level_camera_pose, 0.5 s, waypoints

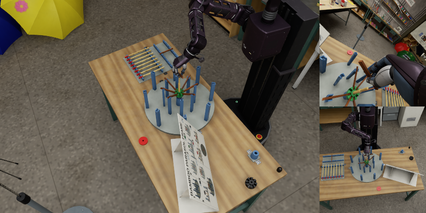R 52 1007 935, 1 100 -5, -97 0 -23, 3, tips 13 32 105, 20 46 106, 5 47 105, -8 35 51, -18 34 46. Base. Camera 1310, -5 81 59, 100 6 0
R513752484501600495403500477003t500500500i500500500m500500500r500500500l500500500 B500500500

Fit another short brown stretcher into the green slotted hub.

R514772476501600491400501490000t501506498i499497498m500498499
